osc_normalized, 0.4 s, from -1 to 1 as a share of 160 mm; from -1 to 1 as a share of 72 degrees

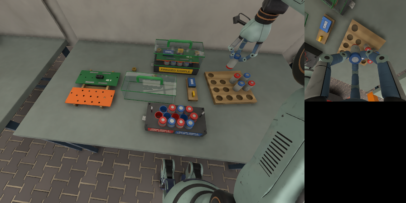R 542 -109 1050, 1 -1 -100, 14 -99 1, 26, tips 0 -21 146, 18 11 146, -18 10 146. Base. Camera 45 217 1417, 50 6 -86, 12 -99 0

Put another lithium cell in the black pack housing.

[-0.037, 0.631, 0.036, 0.003, 0.004, -0.024, 0.84, 0.000, 0.000, 0.000, 0.000, 0.000, 0.000, 0.000, 0.000, 0.000, 0.000, 0.000, 0.000]
